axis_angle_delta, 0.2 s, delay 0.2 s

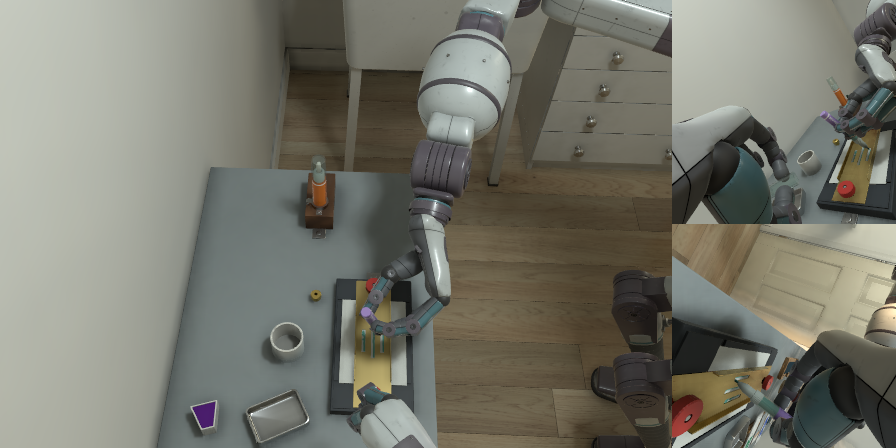R 702 330 91, 66 67 -35, -75 63 -20, 9, tips 21 41 153, 29 71 154, 6 68 154. L 682 517 128, 36 -31 -88, -67 57 -48, 0, tips 28 -42 133, 31 -70 135, 9 -56 78. Base. Camera 661 850 1054, 12 -57 -81, -98 -20 0

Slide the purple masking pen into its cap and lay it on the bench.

right position: -0.2 0.5 -0.3; gripper: 0.0; thumb: 0.3 2.6 -0.9; index: 0.0 -1.7 -0.7; middle: 0.1 -1.0 -0.5
left position: 0.0 0.0 0.0; gripper: 0.0; thumb: 0.2 -2.0 -1.2; index: 0.0 1.5 -0.8; middle: 0.0 0.0 0.0
base: 0.0 0.0 0.0
